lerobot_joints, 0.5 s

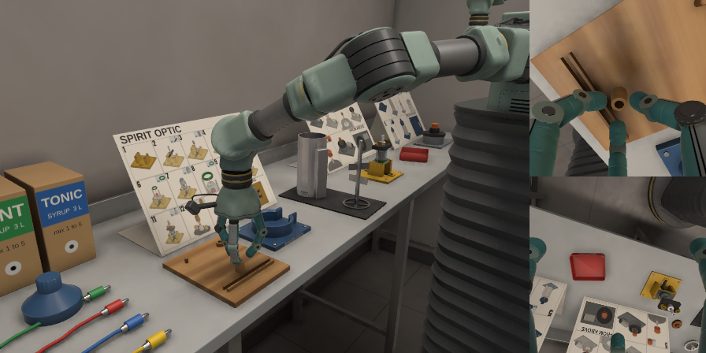R joints -18 128 21 111 -83 91 93, 394 -380 372, 0 0 -100, 0 100 0, 142, tips 0 -82 147, 71 41 147, -71 41 147. L joints 96 88 -128 72 -98 70 -25, 299 691 55, 0 0 -100, 97 24 0, 27, tips 0 22 147, 19 -10 146, -18 -11 146. Torso joints 477. Base. Camera -298 1084 458, 75 -58 -32, -61 -79 -1
{"right_j1.pos": -18.2, "right_j2.pos": 128.2, "right_j3.pos": 21.1, "right_j4.pos": 110.7, "right_j5.pos": -83.4, "right_j6.pos": 91.5, "right_j7.pos": 92.8, "right_grip.pos": 100, "right_thumb_x.pos": 0.0, "right_thumb_y.pos": -81.8, "right_thumb_z.pos": 146.7, "right_index_x.pos": 70.7, "right_index_y.pos": 40.8, "right_index_z.pos": 146.7, "right_middle_x.pos": -70.7, "right_middle_y.pos": 40.8, "right_middle_z.pos": 146.7, "left_j1.pos": 95.9, "left_j2.pos": 88.1, "left_j3.pos": -128.1, "left_j4.pos": 71.6, "left_j5.pos": -98.0, "left_j6.pos": 70.2, "left_j7.pos": -25.1, "left_grip.pos": 19, "left_thumb_x.pos": 0.0, "left_thumb_y.pos": 21.9, "left_thumb_z.pos": 146.7, "left_index_x.pos": 18.7, "left_index_y.pos": -10.4, "left_index_z.pos": 146.2, "left_middle_x.pos": -18.4, "left_middle_y.pos": -10.6, "left_middle_z.pos": 146.4, "t1.pos": 477.2, "forward.pos": 0.0, "left.pos": 0.0, "turn_left.pos": 0.0}

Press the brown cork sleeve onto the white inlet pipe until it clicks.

{"right_j1.pos": -18.2, "right_j2.pos": 128.1, "right_j3.pos": 21.1, "right_j4.pos": 110.7, "right_j5.pos": -83.4, "right_j6.pos": 91.5, "right_j7.pos": 92.8, "right_grip.pos": 100, "right_thumb_x.pos": 0.0, "right_thumb_y.pos": -81.8, "right_thumb_z.pos": 146.7, "right_index_x.pos": 70.7, "right_index_y.pos": 40.8, "right_index_z.pos": 146.8, "right_middle_x.pos": -70.7, "right_middle_y.pos": 40.8, "right_middle_z.pos": 146.8, "left_j1.pos": 91.3, "left_j2.pos": 85.6, "left_j3.pos": -129.6, "left_j4.pos": 69.8, "left_j5.pos": -92.0, "left_j6.pos": 63.7, "left_j7.pos": -24.2, "left_grip.pos": 22, "left_thumb_x.pos": 0.0, "left_thumb_y.pos": 24.1, "left_thumb_z.pos": 146.7, "left_index_x.pos": 21.3, "left_index_y.pos": -11.7, "left_index_z.pos": 146.3, "left_middle_x.pos": -20.6, "left_middle_y.pos": -12.0, "left_middle_z.pos": 146.4, "t1.pos": 477.2, "forward.pos": 0.0, "left.pos": 0.0, "turn_left.pos": 0.0}
